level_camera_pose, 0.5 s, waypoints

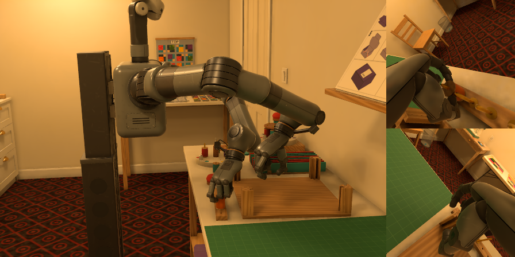R 227 420 1171, 0 100 -1, -90 -1 -44, 29, tips 17 15 108, 27 77 109, 6 44 74, -13 40 66. L 80 514 1215, 1 100 0, 55 -1 83, 13, tips 17 -25 108, 26 -65 109, 6 -44 64, -13 -42 57. Base. Camera 560, 0 22 98, 100 2 0
R557605543500600499410499456029t500500500i500500500m500500500r500500500 L520628554501600500555499583013t500500500i500500500m500500500r500500500 B500500500

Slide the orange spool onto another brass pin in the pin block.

L520628554501600500555499584014t500501500i500499500r500501500
